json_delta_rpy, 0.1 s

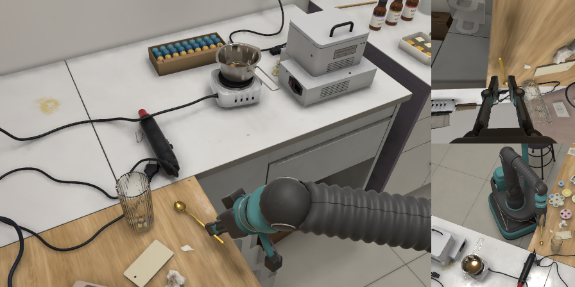R 531 10 800, 53 -22 -82, 49 87 8, 20. Camera 394 449 1499, 22 -67 -71, -95 -31 1

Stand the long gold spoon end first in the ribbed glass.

{"arm": {"position": {"x": -0.1, "y": -0.5, "z": -3.3}, "rotation": {"roll": -1.7, "pitch": 0.3, "yaw": 1.8}}}
